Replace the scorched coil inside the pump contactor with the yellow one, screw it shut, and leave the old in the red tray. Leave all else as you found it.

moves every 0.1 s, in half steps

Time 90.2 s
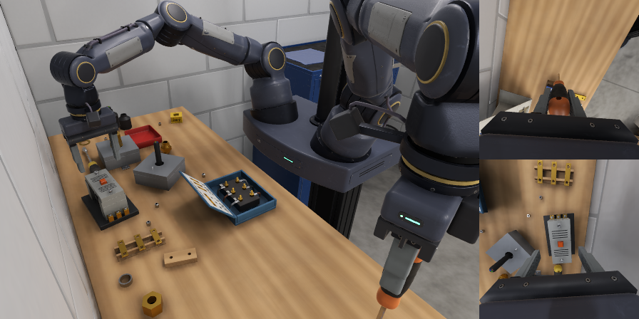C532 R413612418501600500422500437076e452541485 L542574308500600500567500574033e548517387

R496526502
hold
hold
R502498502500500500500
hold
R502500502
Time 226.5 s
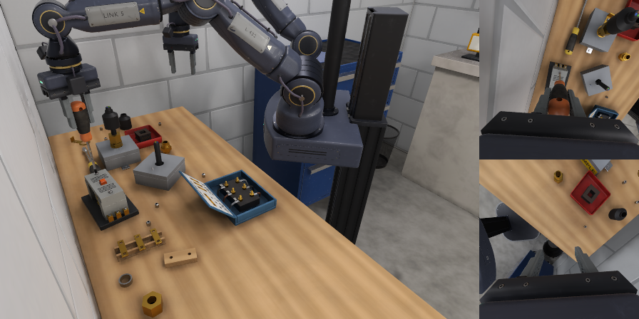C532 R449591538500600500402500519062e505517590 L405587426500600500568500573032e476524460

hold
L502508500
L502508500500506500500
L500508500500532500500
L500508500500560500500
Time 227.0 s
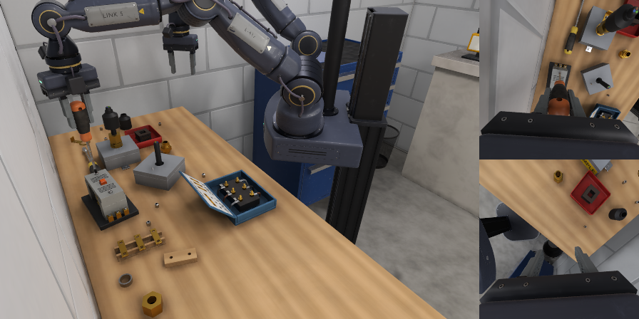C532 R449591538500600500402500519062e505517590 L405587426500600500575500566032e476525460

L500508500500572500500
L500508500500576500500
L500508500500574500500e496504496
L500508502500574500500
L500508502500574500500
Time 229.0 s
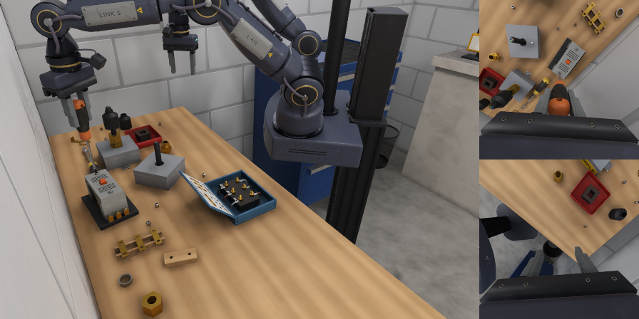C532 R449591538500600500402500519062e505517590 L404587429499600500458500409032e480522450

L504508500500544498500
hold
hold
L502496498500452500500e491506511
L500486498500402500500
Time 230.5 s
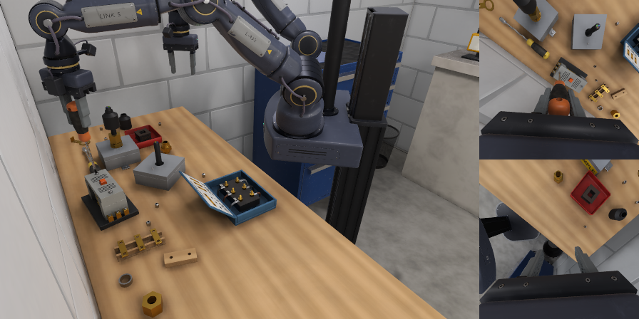C532 R449591538500600500402500519062e505517590 L404587427500600500592500461032e477524455

L502508502
L502508504500506500500
L502508504500530500500
L502508504500556500500
L502508504500568500500
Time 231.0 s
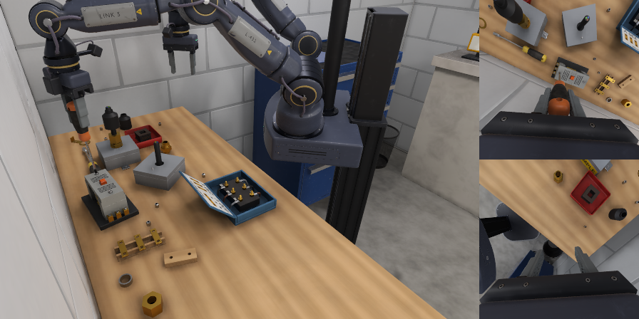C532 R449591538500600500402500519062e505517590 L404587427500600500578500438032e477524455

L502508504500568500500
L504508504502570500500e498502498
L504508502502570500500
L504508504500572500500
L504508504500568500500
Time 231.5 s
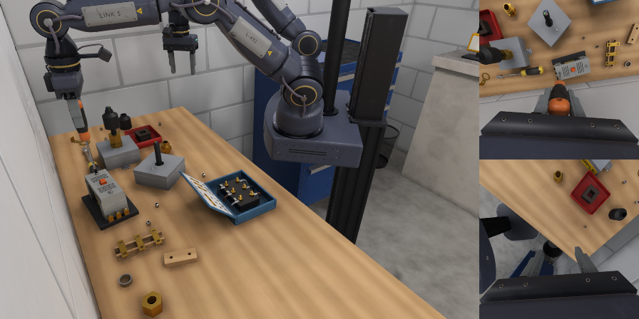C532 R449591538500600500402500519062e505517590 L404587428499600500526500404032e478523453

L502498500500486500500
hold
hold
hold
hold
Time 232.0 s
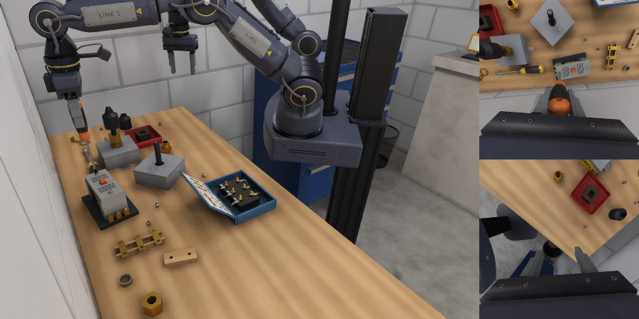C532 R449591538500600500402500519062e505517590 L403587428499600500537500407032e478523453

L502506500500506500500
L502510502500514500500
L504512502500524500500
L504512502500530500500
L504512502500534500500
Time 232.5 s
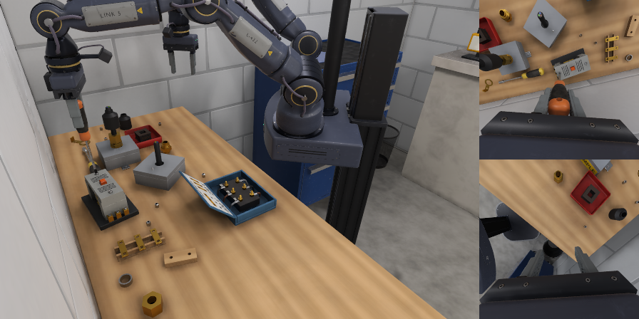C532 R449591538500600500402500519062e505517590 L404587428499600500520500402032e478523453

L504512502500534498500
L502512502500524498500
hold
L504512500
L504512500
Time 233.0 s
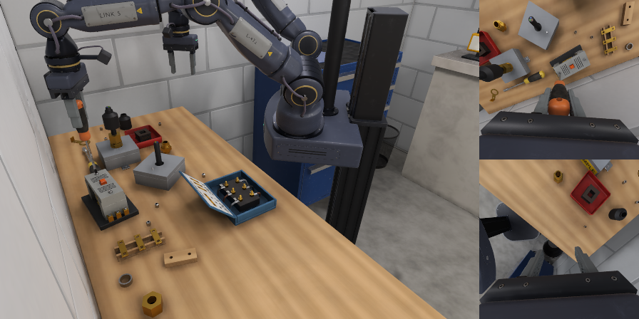C532 R449591538500600500402500519062e505517590 L404587428499600500508500400032e479523452

L504512500500502500500
L502506500500494498500
L500500500500488498500
L502490500500488500500
L504478500
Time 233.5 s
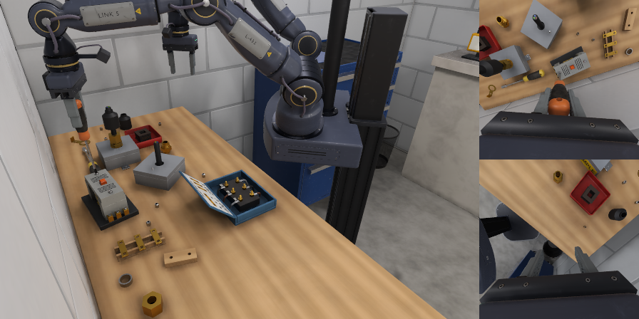C532 R449591538500600500402500519062e505517590 L403587428500600500515500401032e478523452

L504456502500498500500
L504436504
L507416513502506500500
L512400523506512502500
L525408546510524503500
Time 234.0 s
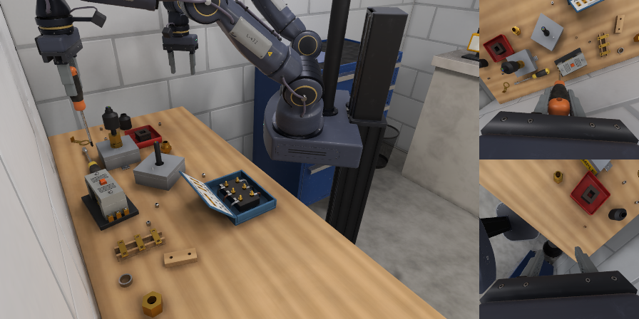C532 R449591538500600500402500519062e505517590 L405566431499600503509503400032e479522452

L535430567514536503500
L542460585518546503500
L545488592520550506500
L547504596520554506500
L551510600522556506500
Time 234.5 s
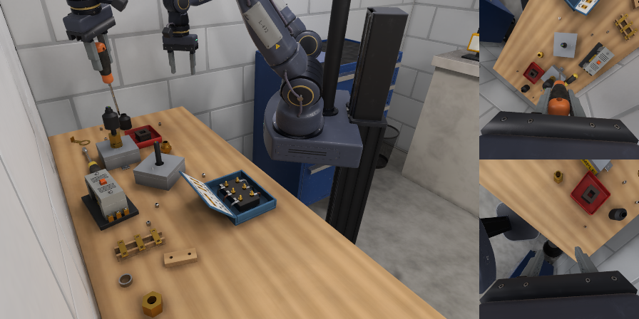C532 R449591538500600500402500519062e505517590 L416560455500598521463519409032e493509454

L552510604524556506500e540470505
L552510602523556508500
L552510604523556514500
L552510604525554518500
L552508602525552520500
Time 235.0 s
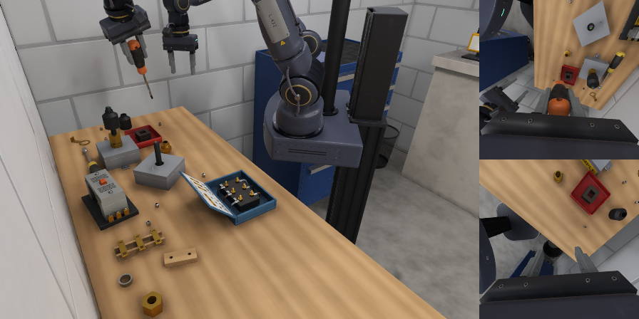C532 R449591538500600500402500519062e505517590 L430564483505591540421528446032e504502453

L550510604526552522500
L547518598526552522500
R502498500498500502500 L545532588524550524500
R501496492484500503500 L540550575524548524500
R499494484467500506500 L533566563524544524500
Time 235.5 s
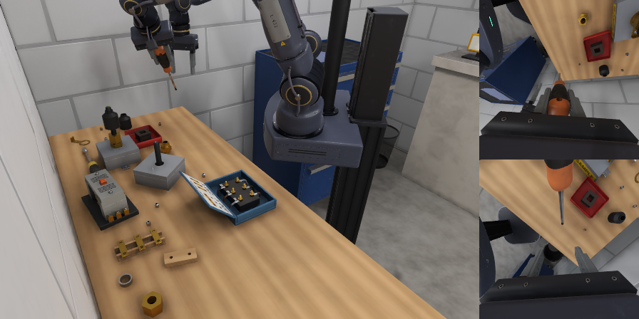C532 R449591537499600492402500519062e506517592 L441573508509581558401515495032e508500451

R498490474451500508500 L523582546522538522500
R497484466437500511500e524524580 L516588529519532519500
R495482465431500513500e521540588 L511574515513524515500
R494480467433500513500e516550585 L506552506507514509500
R498480474447500510500e509550569 L502528500504508504500
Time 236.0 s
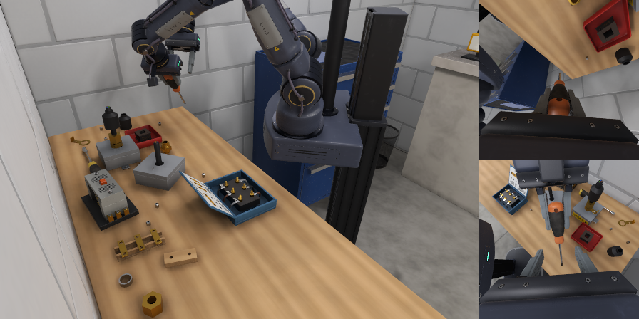C532 R447587528489579440402500519062e512524612 L444592513513575565402501519032e499506450

R499484484463500507500
R501492490480500504500
hold
hold
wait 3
R502500498
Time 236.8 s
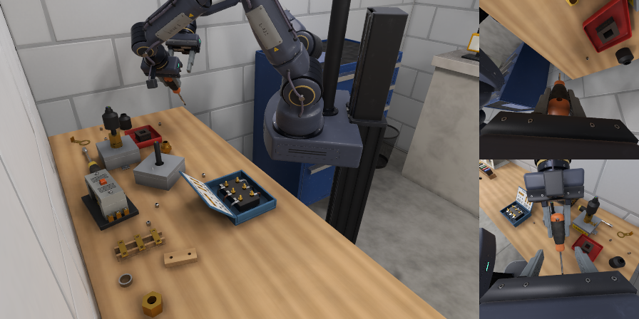C532 R447586527487571431402500519062e512530618 L444593513513575565402501519032e498506450

hold
hold
hold
R499512482
R495528463
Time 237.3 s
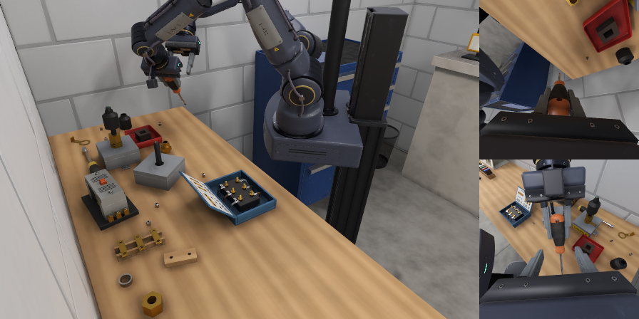C532 R446588524487571431402500519062e511530617 L444593513513575565402501519032e498506450

R493534459 L500500498
R495534462
R497532466
R498528472
R499514484
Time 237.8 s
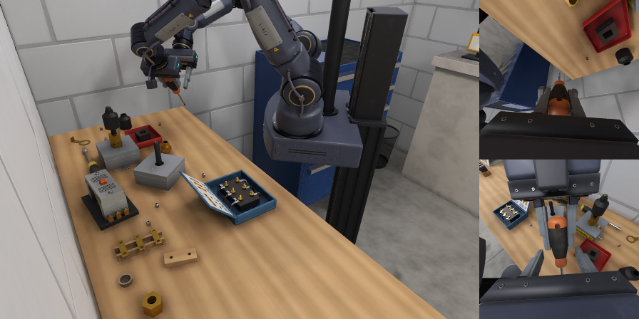C532 R444596515487571431402500519062e503533611 L444593513513575565402501519032e497507450

hold
hold
R502498500500500500460
R502500500500500500460
R502500500500500500460
hold
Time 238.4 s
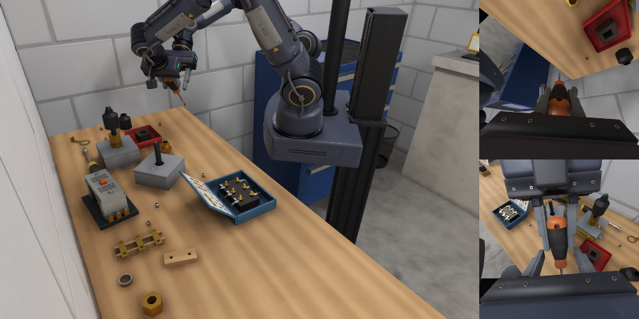C532 R444597514487571431402500519051e503533611 L444593513513575565402501519032e497507450

R504498500500500500460
R504498500500500500460
R504498500500500500470
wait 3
L500498500500498502530
hold
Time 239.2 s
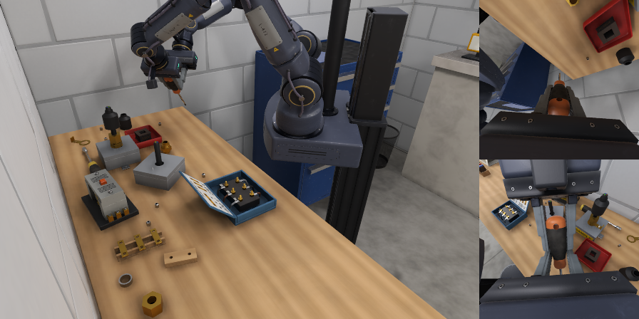C532 R444597515486571431402500519029e503533611 L444593513514575565402501520032e497507450

hold
hold
hold
hold
hold
hold
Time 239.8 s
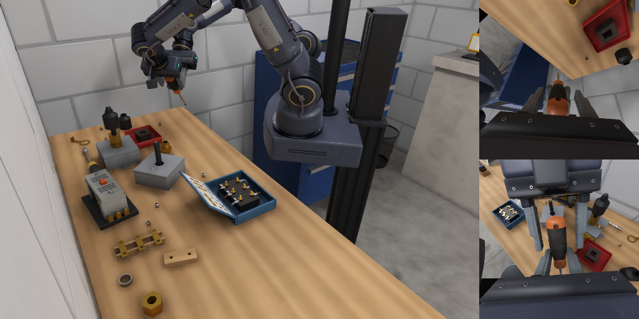C532 R444597515487571431402500519029e503533611 L444593513513575565402500519062e498506450

L503488490
L498470476
L495456462
L496448454
R502502500504492506500 L504454452496500500500
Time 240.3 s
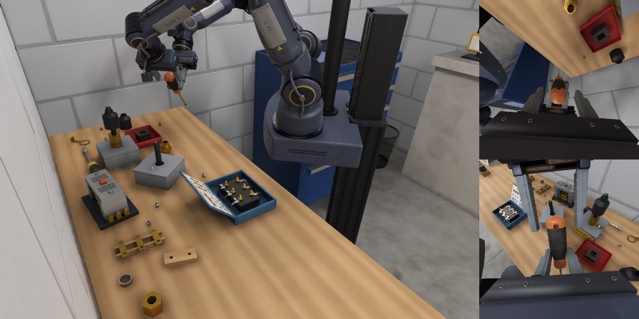C532 R444597515487571431402500519029e503533611 L443585506513575565402500519062e502504447

R504508502509480517500e490518503 L516468453488500501500
R506516504512466525500e488522503 L534486452476500504500
R506520506516458531500e486520499 L552498448465500507500
R506522506517452535500 L565502437455500509500
R508522505519452538500 L576504430449502510500
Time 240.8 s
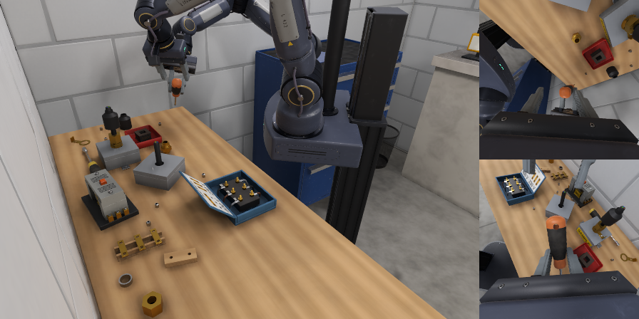C532 R445601516490576436404476486029e500538611 L453581491509589544402500518062e518498445

R506524506519452538500 L580504426447502510500
R506524506517452535500 L576502428449500510500
R506524506518450533500 L563502439455500509500
R506524504518448531500e486520495 L546500455467500506500
R504522504518448531500e486522495 L528498472480500502500
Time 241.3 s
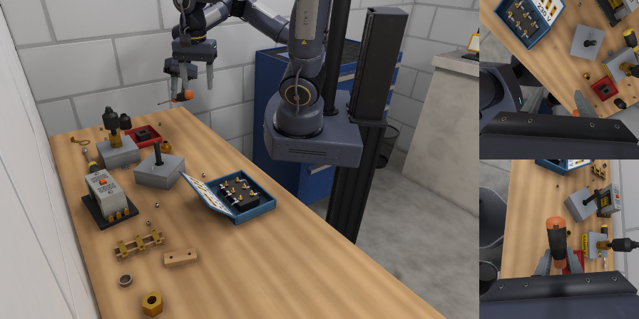C532 R446609517492584446435455439029e497541609 L470582474500600504402499519062e537496440

R504522506516448529500e486520495 L513500489
R505522508516446527500e486518493
R506522506516444527500e487516491
R506522506516446527500e489516491
R506522506516446525500e489514491
